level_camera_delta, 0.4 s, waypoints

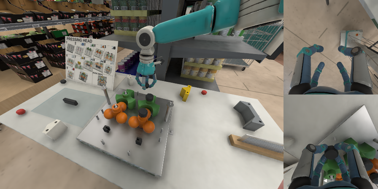R 21 290 396, 0 100 -1, -28 -1 -96, 29, tips 0 -20 123, 21 0 123, 0 22 123, -21 0 122. L -464 209 -84, 0 100 1, 39 -1 92, 54, tips 0 34 123, 33 0 123, 0 -34 123, -33 0 123. Base. Head -25 42. Camera 1223, 0 67 74, 100 0 0

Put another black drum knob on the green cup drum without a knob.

R435464462500432501485t500518491i476500487m500474486r525500487 L500499500500501500499t500499500i500500500m500500500r500500500 B500500500 E500500
